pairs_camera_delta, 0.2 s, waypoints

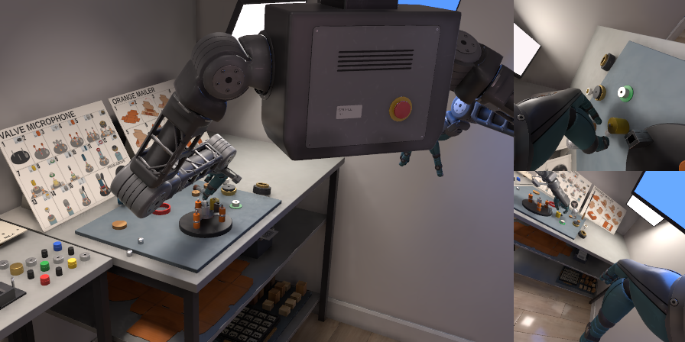R 476 -11 1624, -3 93 37, -73 -27 62, 96, tips 15 -12 123, 21 106 124, 4 106 125, -13 107 122. L -143 68 1679, -47 74 48, -37 32 -87, 15, tips 15 -26 124, 15 -68 125, 6 -44 74, -10 -40 66. Base. Camera 738, 3 -93 -37

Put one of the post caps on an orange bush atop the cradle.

R: position x=+0 y=+0 z=+0 rotation rx=+0.7 ry=+0.0 rz=+0.3 | L: position x=+1 y=+2 z=+5 rotation rx=+0.6 ry=+3.2 rz=+2.4 grip=+1 thumb thumb_x=+0 thumb_y=+0 thumb_z=+0 index index_x=+0 index_y=+0 index_z=+0 middle middle_x=+0 middle_y=+0 middle_z=+0 ring ring_x=+0 ring_y=+0 ring_z=-2 | base forward=+0 left=+0 turn_left=+0.0
